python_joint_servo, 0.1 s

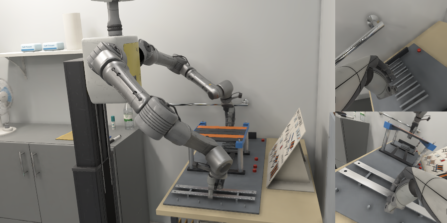R joints 46 51 -86 100 96 -32 -41, 461 -162 24, -21 3 -98, 11 99 0, 6, tips 17 35 122, 18 67 123, 7 47 75, -11 45 66. L joints 29 73 -60 106 48 -76 130, 530 501 134, -1 -28 -96, -13 -95 28, 16, tips 16 -35 134, 25 -67 135, 6 -67 136, -11 -67 132. Torso joints 906. Base. Camera 577 -1435 687, -21 95 -23, 98 20 -6
right.servo_j([0.811, 0.891, -1.508, 1.737, 1.673, -0.556, -0.713])
right.gripper.move(0.006)
right.move_thumb(0.017, 0.035, 0.122)
right.move_index(0.018, 0.067, 0.123)
right.move_middle(0.007, 0.047, 0.075)
right.move_ring(-0.011, 0.045, 0.066)
left.servo_j([0.509, 1.275, -1.042, 1.845, 0.845, -1.328, 2.266])
left.gripper.move(0.016)
left.move_thumb(0.016, -0.035, 0.134)
left.move_index(0.025, -0.067, 0.135)
left.move_middle(0.006, -0.067, 0.136)
left.move_ring(-0.011, -0.067, 0.132)
torso.move(0.906)
base.move(0.000, 0.000, 0.000)

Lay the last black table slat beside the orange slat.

right.servo_j([0.811, 0.890, -1.508, 1.735, 1.673, -0.556, -0.714])
right.gripper.move(0.000)
right.move_thumb(0.017, 0.040, 0.120)
right.move_index(0.019, 0.061, 0.121)
right.move_middle(0.007, 0.047, 0.076)
right.move_ring(-0.011, 0.044, 0.067)
left.servo_j([0.560, 1.189, -1.172, 1.769, 0.595, -1.506, 2.376])
left.gripper.move(0.017)
left.move_thumb(0.016, -0.034, 0.134)
left.move_index(0.025, -0.066, 0.135)
